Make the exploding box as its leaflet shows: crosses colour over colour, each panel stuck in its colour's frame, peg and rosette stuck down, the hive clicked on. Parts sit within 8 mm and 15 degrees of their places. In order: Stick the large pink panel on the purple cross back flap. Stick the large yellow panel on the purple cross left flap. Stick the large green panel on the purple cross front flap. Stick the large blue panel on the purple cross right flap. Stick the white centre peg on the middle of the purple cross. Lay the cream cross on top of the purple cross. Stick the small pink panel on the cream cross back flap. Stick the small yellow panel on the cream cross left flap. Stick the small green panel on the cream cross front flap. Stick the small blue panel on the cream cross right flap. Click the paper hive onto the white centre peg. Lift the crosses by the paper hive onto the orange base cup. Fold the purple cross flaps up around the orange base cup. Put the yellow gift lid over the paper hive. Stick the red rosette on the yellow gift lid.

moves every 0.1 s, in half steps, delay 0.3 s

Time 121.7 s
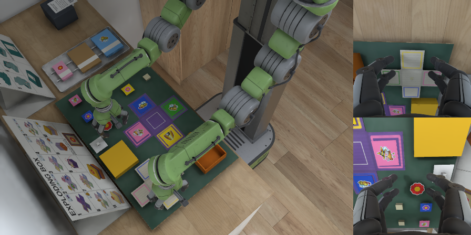C563 R432790390501600500423501436061t518462647i518539647m482539647r482461647e482733449 L486790327500600500423500437076t518546647i518454647m482454647r482546647e543735380

R484498482
R497496495
hold
hold
hold
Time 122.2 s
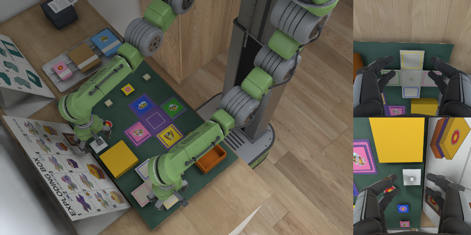C563 R420789377500600500423501436061t518462647i518539647m482539647r482461647e470719436 L486790327500600500422500437076t518546647i518454647m482454647r482546647e543735380

hold
R500518503
R502538504
R503546505
R503542505500500500500
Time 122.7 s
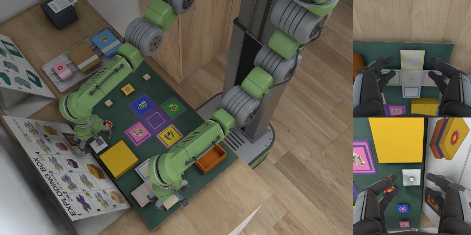C563 R420789377500600500423500436061t518462647i518539647m482539647r482461647e470719436 L486790327500600500422500437076t518546647i518454647m482454647r482546647e543735380

R502524504
R502508504
hold
Rt500503500i500497500m500497500r500503500
Rt500509500i500492500m500492500r500508500
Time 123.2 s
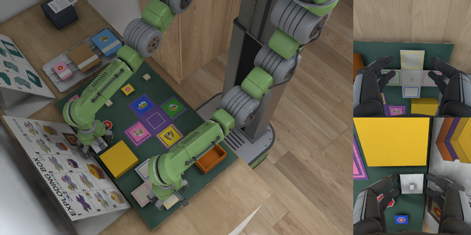C563 R420799377500600500423500436061t518462647i518539647m482539647r482461647e469719435 L486790327500600500422500437076t518546647i518454647m482454647r482546647e543735380

Rt500502500i500497500m500497500r500503500
Rt500504499i500494499m500494499r500507499
Rt500504499i500494499m500494499r500508499
Ri500494499
hold
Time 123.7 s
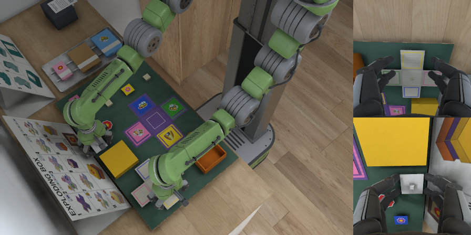C563 R420799377500600500423500436051t518467647i518534647m482534647r482465647e469719435 L486790327500600500422500437076t518546647i518454647m482454647r482546647e543735380

R503498503
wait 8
R503498505
hold
hold
hold
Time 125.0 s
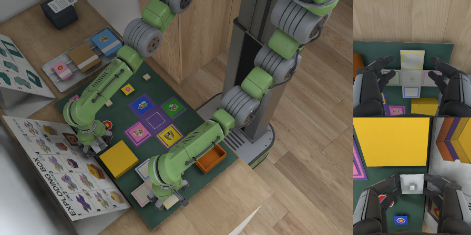C563 R420799377500600500423500436047t518469646i518532646m482532646r482469647e469719435 L486790327500600500422500437076t518546647i518454647m482454647r482546647e543735380

R505496507
R508494509
R508492509
R509488508
R508474506
R512464507
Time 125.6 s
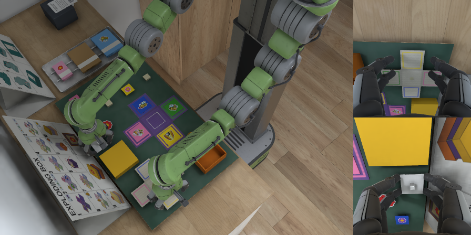C563 R420799378500600500423500436047t518469646i518532646m482532646r482469647e470721436 L486790327500600500422500437076t518546647i518454647m482454647r482546647e543735380

R540468520
R573478537
R591490547
R594496549501502498500e564552555
R596500548e562546554
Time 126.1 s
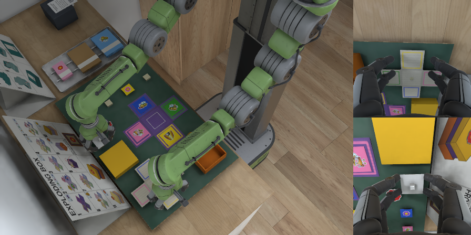C563 R427792381500600500423500436047t518469646i518532646m482532646r482469647e478729443 L486790327500600500422500437076t518546647i518454647m482454647r482546647e543735380

R594500546501500498500e559538554
R594502546 Le498502499
R596504548
R596504548
R588506544
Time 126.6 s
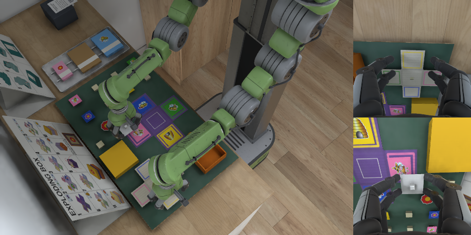C563 R451791393499600499423499437047t518469646i518532646m482532646r482469647e496741459 L486790327500600500423500437076t518546647i518454647m482454647r482546647e543735380

R564518532
R534526518
R512520507
hold
hold
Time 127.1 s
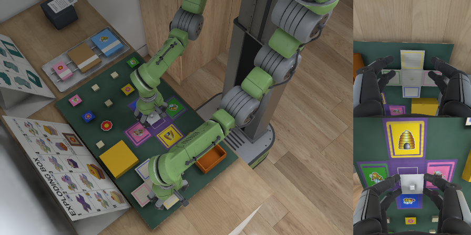C563 R471793402499600499423499437047t518469646i518532646m482532646r482469647e506744470 L486790327500600500422500437076t518546647i518454647m482454647r482546647e543735380

hold
R503504503
R504510501
R503514500
R503512500t500502500i500497500r500503500
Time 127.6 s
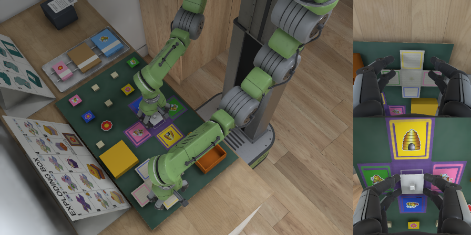C563 R472796403500600500423500437047t518469646i518532646m482532646r482469647e506745472 L486790327500600500422500437076t518546647i518454647m482454647r482546647e543735380

R502508501t500501500i500499500m500499500r500501500
Rt500499500i500501500m500501500r500499500
Rt500499500i500501500m500502500r500499500
Rt500498500i500502500m500502500r500498500
Rt500497500i500502500m500502500r500497500
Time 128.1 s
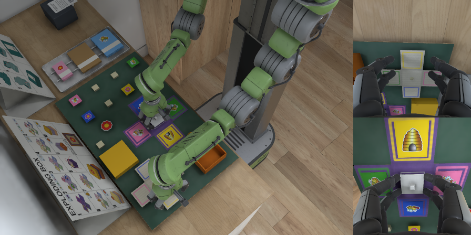C563 R473799403500600500423500437048t518468647i518532646m482532646r482468647e506746472 L486790327500600500422500437076t518546647i518454647m482454647r482546647e543735380

Rt500498500
hold
Rt500503500i500497500m500497500r500503500
R502496501t500509500i500491500m500492500r500509500
R502492501t500512500i500488500m500488500r500512500
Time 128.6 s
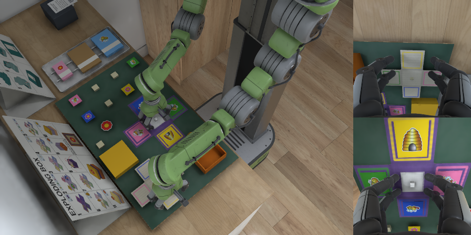C563 R473799403500600500423500437053t518465646i518534646m482534646r482465647e506746472 L486790327500600500422500437076t518546647i518454647m482454647r482546647e543735380

Rt500501500i500498500m500498500r500503500
Rt500503499i500494499m500494499r500506499
Rt500504500i500496500m500497500r500504500
Rt500503499i500497499r500504499
Rt500503500i500496500m500496500r500505499
Rt500499500i500501500m500501500r500501500
